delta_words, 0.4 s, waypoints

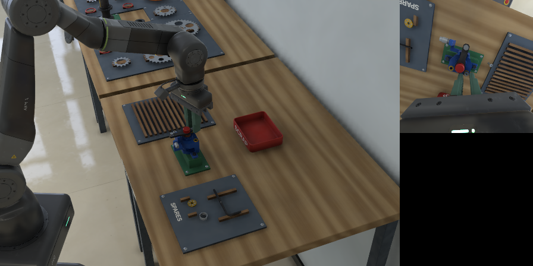R -57 858 1080, 0 100 0, -68 0 74, 15. Base. Camera 941, -3 63 77, 100 5 0

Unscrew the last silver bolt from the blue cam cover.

R right 1 up 1 near 2 cw 17 close 15 B500500500
